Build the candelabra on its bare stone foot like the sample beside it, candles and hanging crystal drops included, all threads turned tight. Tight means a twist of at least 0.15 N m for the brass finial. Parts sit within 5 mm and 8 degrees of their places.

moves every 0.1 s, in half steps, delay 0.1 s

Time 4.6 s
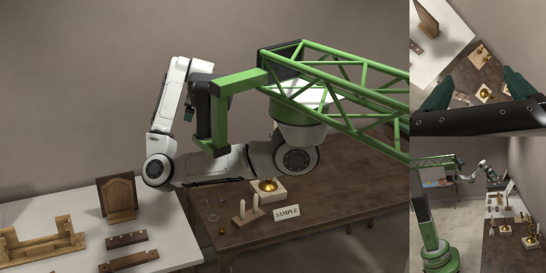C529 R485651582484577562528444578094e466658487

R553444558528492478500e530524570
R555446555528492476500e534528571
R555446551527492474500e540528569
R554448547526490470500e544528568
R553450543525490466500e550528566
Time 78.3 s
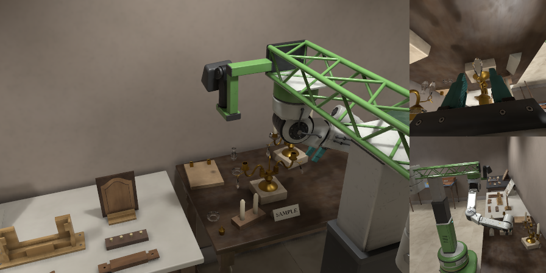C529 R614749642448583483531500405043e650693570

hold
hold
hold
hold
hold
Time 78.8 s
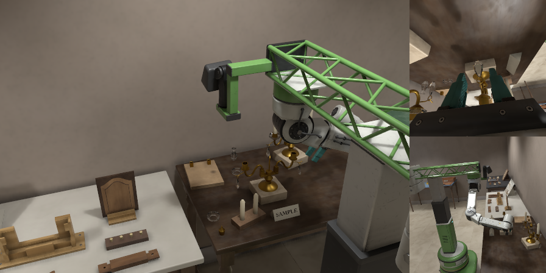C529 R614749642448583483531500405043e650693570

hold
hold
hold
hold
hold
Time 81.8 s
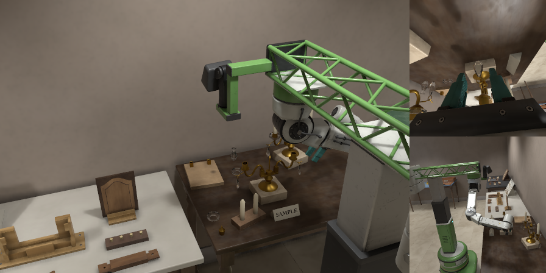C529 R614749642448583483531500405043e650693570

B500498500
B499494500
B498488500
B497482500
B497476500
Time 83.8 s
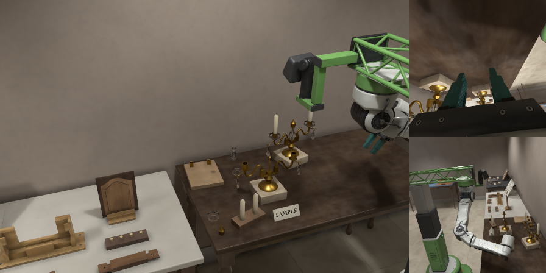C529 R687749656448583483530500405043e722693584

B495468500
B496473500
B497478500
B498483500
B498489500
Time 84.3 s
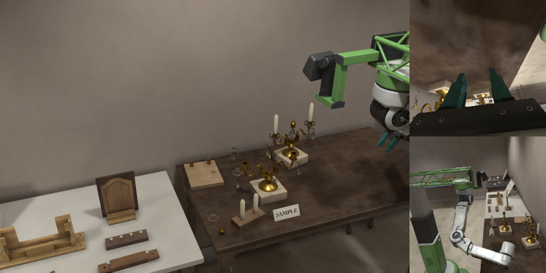C529 R703749660448583483531500405043e739693588

hold
hold
hold
hold
R481490485502494496504
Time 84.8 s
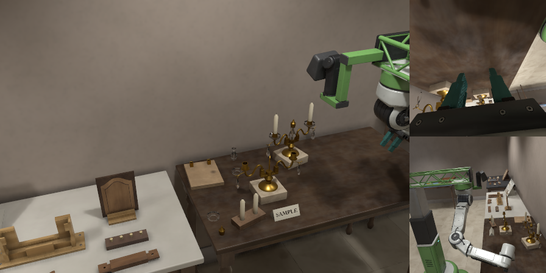C529 R706749660448583483531500405043e742693588

R459480470502490492500
R440470455505484487500
R429462445507480483500
R420458441508478484500
R418458441507478486500e507484499
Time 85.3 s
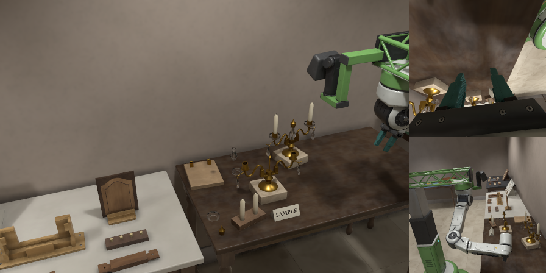C529 R694743651458589481541500409047e744690584

R416460445508476484500e501486519
R411464449508474484500
R404468459510474485500
R401470469513476484500
R397476481515476485500
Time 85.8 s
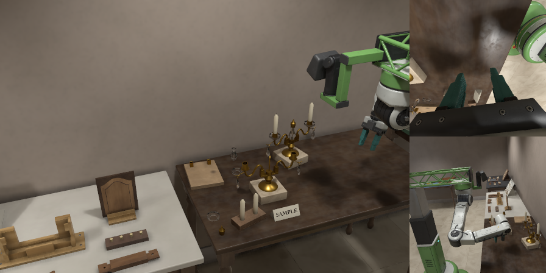C529 R671733637476595481560500420047e744685592

R394482492514474487500e443490628
R392488505514474487500e419494638
R392492512514476487500
R391496518515476488500
R390500524517476489500
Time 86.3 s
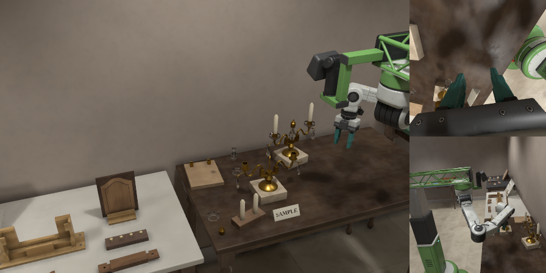C529 R642729636493599491577500436047e727681626

R391500527516476490500
R391498527516476490500
R391498527518474491500
R390498526517474493500
R390498526519476494500
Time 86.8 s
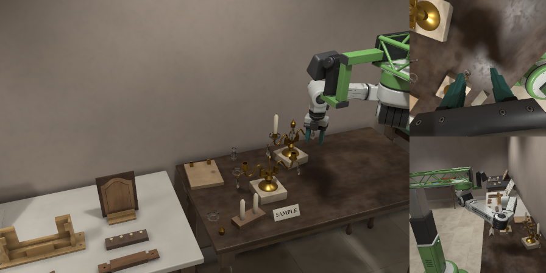C529 R610729644504600508591499458047e685674654

R389498528519476494500
R389500528519476494500
R389500530520476497500
R393506537522474498500
R396512545522474498500
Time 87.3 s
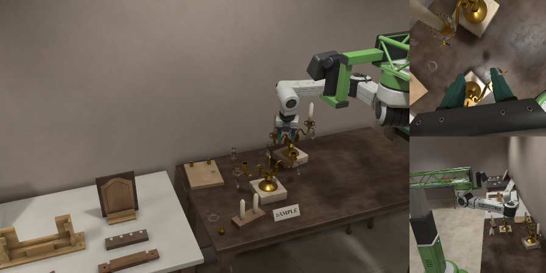C529 R583729651506597524597499477047e658668659

R401520552522474498500
R405528561521474499500
R414536570520476501500
R425544576521476502500
R433550580521476502500
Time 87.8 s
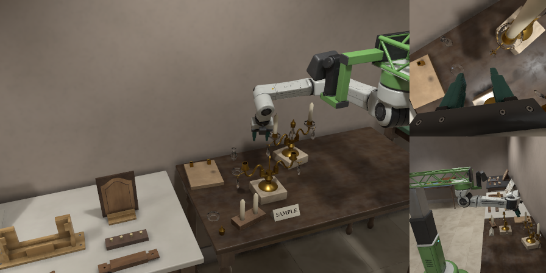C529 R556735665501591542600499500047e636666656

R440554586519476503500
R445558589518478505500
R448558588518478505500
R449556584518478505500
R452554579516480504500
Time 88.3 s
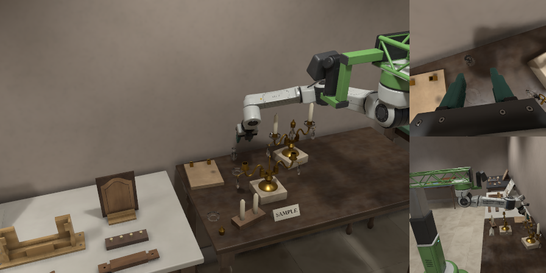C529 R539749687488582556598500520047e624673650

R462544564513484505500
R474530545509488505500
R491516527
R499506511502498501500
hold
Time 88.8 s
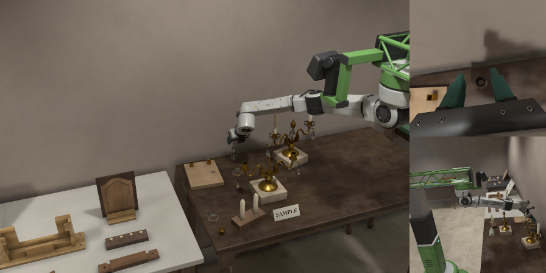C529 R529759702479576562595500533047e614680643

hold
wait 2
R502500501
R503500499
hold
hold
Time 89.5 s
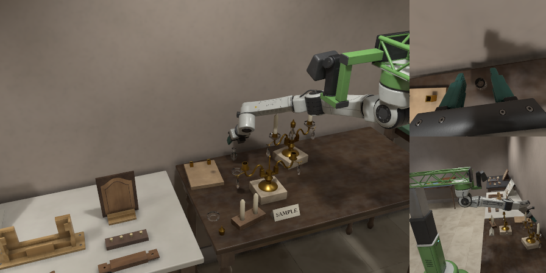C529 R530759702479576562594500533047e615680643

hold
R499520502500500500495
R499542502
R500556500
R500556500
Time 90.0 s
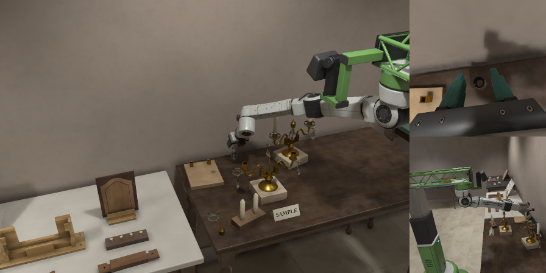C529 R530765702479576562594500533047e613683641

R500546500502500501494
R500532500
R500514500
hold
hold
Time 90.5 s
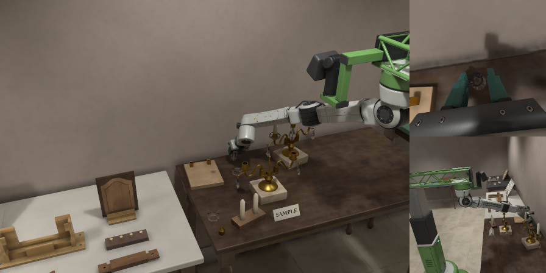C529 R530775702479575562594500533036e607689635

R500498500500500500495
hold
R500500500500500500495
hold
R500500500500500500495
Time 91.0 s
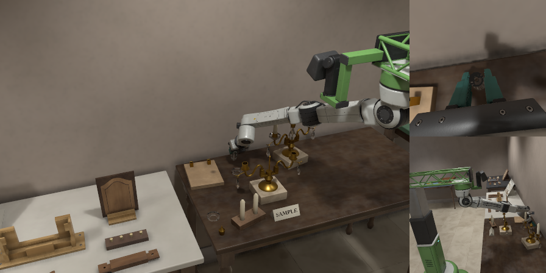C529 R530775702479575562594500533026e607689635

R500498500
R500498500500500500495
hold
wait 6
R499476497500498500500
R502454492
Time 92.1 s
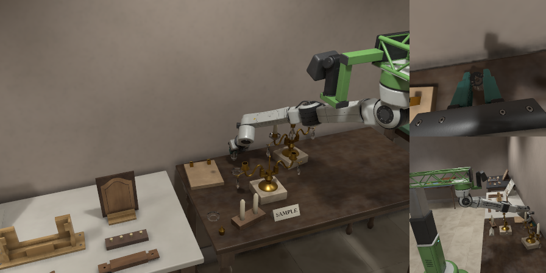C529 R529774702478575562594500533023e607689635

R507436486500496500500
R511426474500492500500
R515414467500490500500
R519408460498488499500
R520404456498486499500
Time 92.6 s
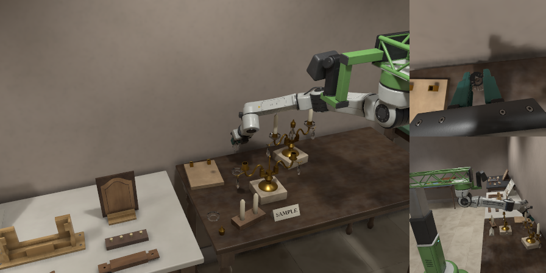C529 R532755696474575561592500539023e621679647

R521400455500486500500
R521400450500486500500
R523404447498484499500
R528412438498482499500
R531422428500480500500
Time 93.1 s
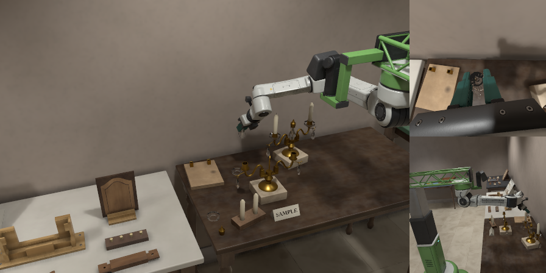C529 R538729683466575556586500552023e636663656

R535440415500478500500
R540460406500476500500
R544480399500476500500e542480506
R545494397498476499500e535486507
R545500395498474499500e531492505
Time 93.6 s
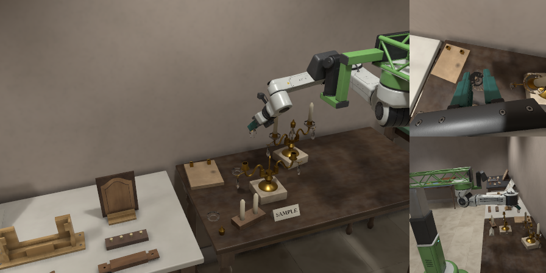C529 R549718659455575549573500568023e649653659

R545500395500474500500e526494502
R545500397500476500500e517496502
R543500405498478499500e512500502
R532500424498482499500e506500501
R523500447500486500500e502500501
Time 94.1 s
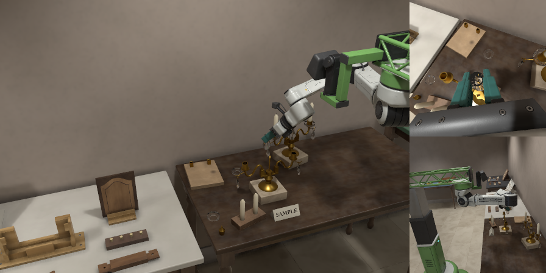C529 R561718632446575537556500583023e656652660

R512498472
R505500491
hold
hold
hold
R501510498
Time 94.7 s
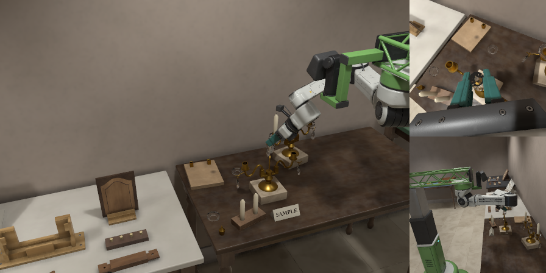C529 R563718627444575535553500585023e656652660

R499520497
R499522497
R501522498
R500530500
R500542500
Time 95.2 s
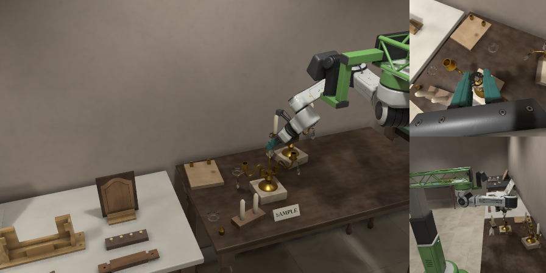C529 R563725627444575535553500585023e655657660

R501552498e498534499
R501556498e498534499
R500556500e497536496
R500552500
R501538498
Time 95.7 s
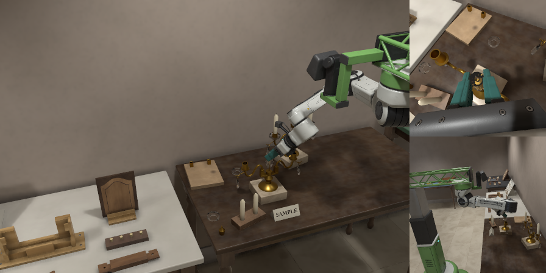C529 R563738627444575535553500585023e655665659

R502524501498500499500
R502510501
hold
R501500498
hold
R501500498500500500511
hold
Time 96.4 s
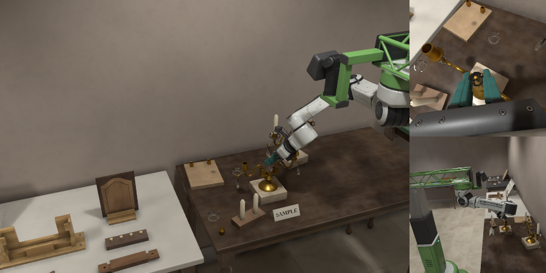C529 R563743627444575535553500585023e655670658

hold
hold
hold
hold
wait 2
R500476500
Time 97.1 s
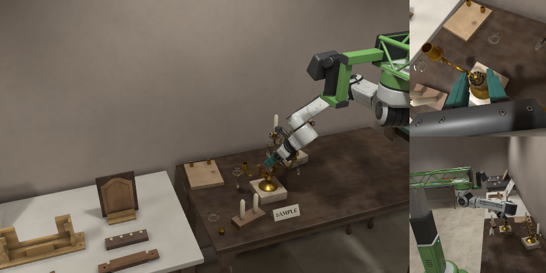C529 R563743627444575534553500585034e655670658

R500450500e499462506
R500432500e500446509
R498426499500500500511
R496438495498498499500
R490456488497494496500
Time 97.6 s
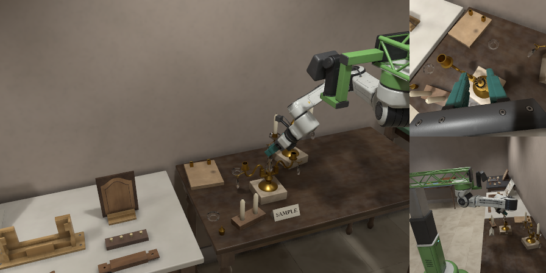C529 R563728627444576534553500585034e655660660

R475474469494490490500
R455484447492488485500e425478493
R439494430491484482500e399480486
R433498420490480479500
R432500415491480477500
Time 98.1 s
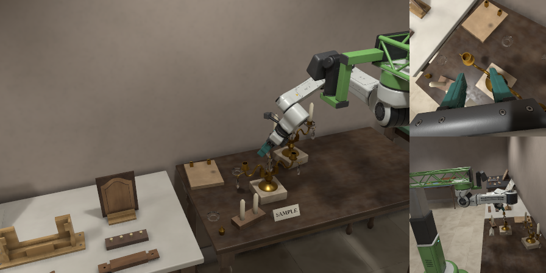C529 R552723614451584523543500590045e641653658

R432500415491480478500
R431506417491480478500
R431514419491480478500
R435526421493480478500
R439538423495482479500
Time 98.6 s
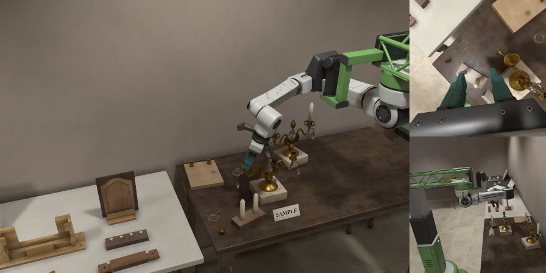C529 R534725592467594508525500597045e612654647

R443552428495482479500
R446562434497482480500
R453574444498484483500
R459582449499486484500
R464590457498488486500
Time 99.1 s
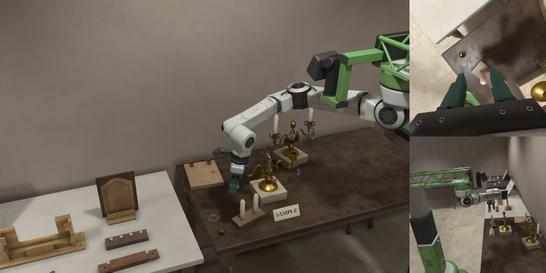C529 R519742574485599501509500600045e591665628

R467594460498488486500
R469592464499488488500
R471586465501490489500
R478568473500492491500
R484546483500494496500
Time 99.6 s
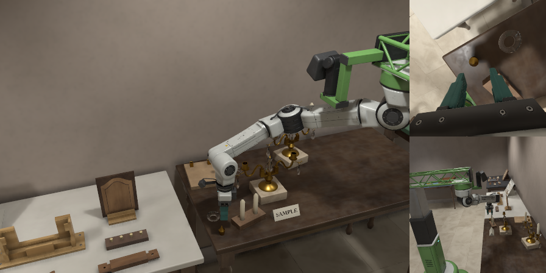C529 R511766563498600500499500600045e580679606

R492522494501498498500
hold
R500500500
hold
R500504500500500500497
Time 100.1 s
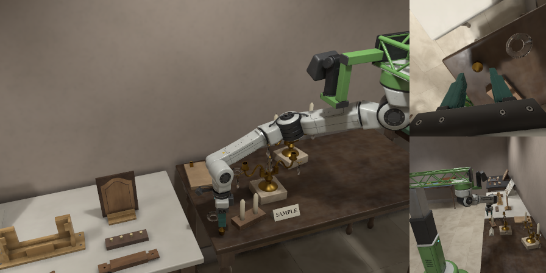C529 R509770562500600500497500600045e578683598

R500520500
R501540498499500502500
R503554499
R503556499
R500546500500500500497
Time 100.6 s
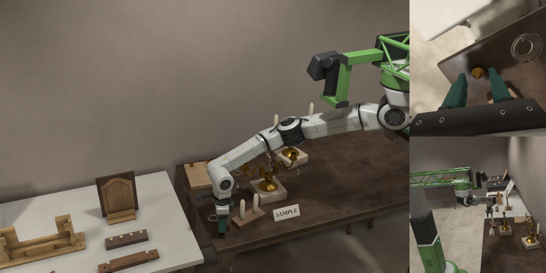C529 R510781562500600500497500600042e579689594

R500530500
R500514500500500500497
hold
R500500500
R500500500500500500497
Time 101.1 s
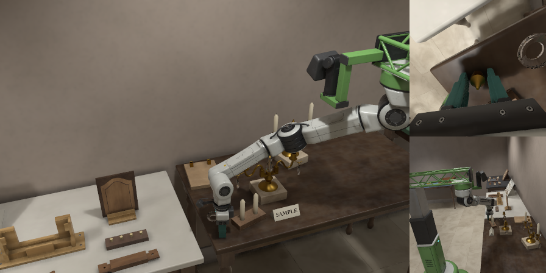C529 R510785562500600500497500600036e579691591

hold
R501500498500500500497
hold
R500498500502500501497
hold
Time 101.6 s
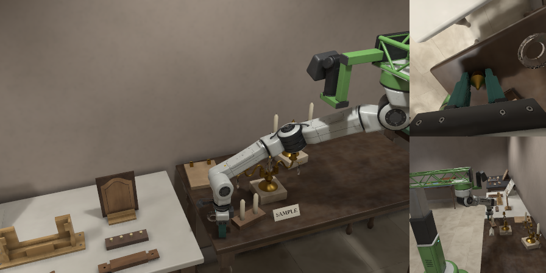C529 R510785562500600500497500600027e579691591

R500498500500500500497
hold
R500500500500500500497
hold
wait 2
R504478502500498500500
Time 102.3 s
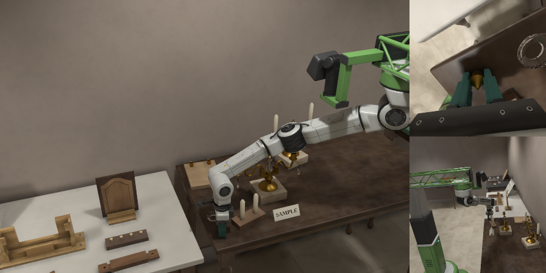C529 R509785562500600500497500600025e579691591

R506454505500496500500
R511434514500494500500
R518424523500490500500
R525412531500484500500
R529404535498482499500
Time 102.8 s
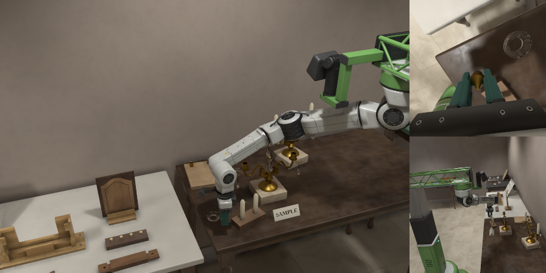C529 R512770565499600500490500600025e580684602

R533400537498480499500
R535398541500480500500
R539400543501478498500
R540404548501476498500
R546412555501474498500
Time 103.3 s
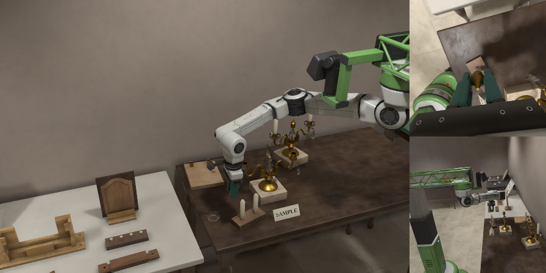C529 R522744576499600500472500596025e587669622

R553422563500472500500
R563442573498468499500
R569464581499466497500
R571482584501464498500
R573494585500464500500
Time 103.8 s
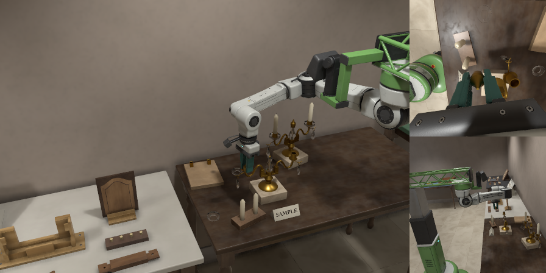C529 R538729595499600500446500584025e603657640

R575498586500466500500e595498556
R575500586501466498500e595500547
R571498584501466498500
R567500580500468500500
R555504563500474500500
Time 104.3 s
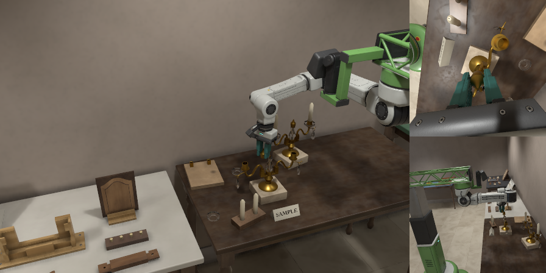C529 R557728618499600500422499562025e628656654

R538498544500482500500
R518496521501490498500
R505498507
hold
hold
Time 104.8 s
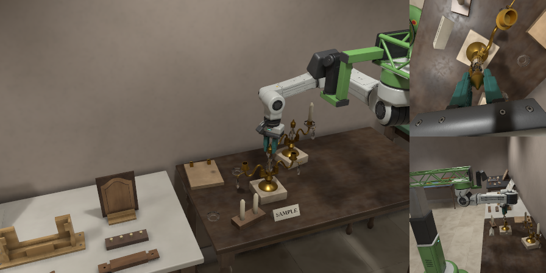C529 R564729626499600500415499552025e639655658

R502510501
R502520501
R502522501
R501518498
R501516498
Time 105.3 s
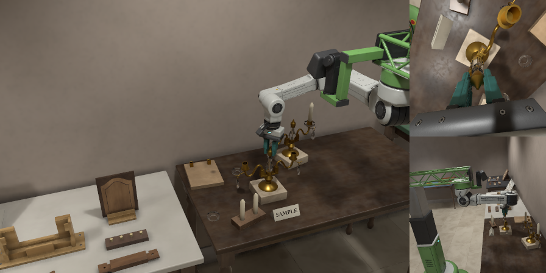C529 R565733627500600500415500553025e639657658

R500514500
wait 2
R500500500
hold
R500500500500524500496
R500500500500566500500
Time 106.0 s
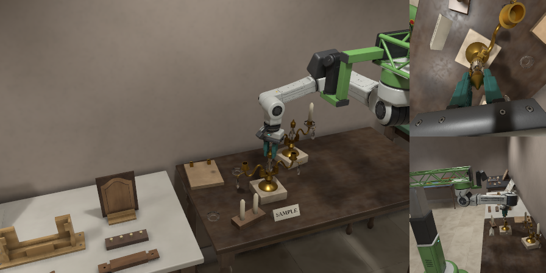C529 R565735626500600500415500553025e639658657

R500500500500598500500
R500500500500606500500
R500500500500608500500
R500500500499608502500
R500500500499608502500
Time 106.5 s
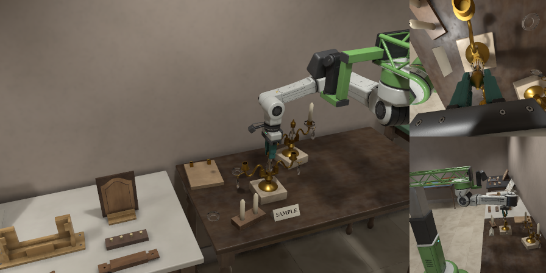C529 R565735626500600500491500600025e640660657

R500500500500608500500e501516498
R499500502498608499500
R499500502498608499500
R499500502500608500500
R499500502502608501500
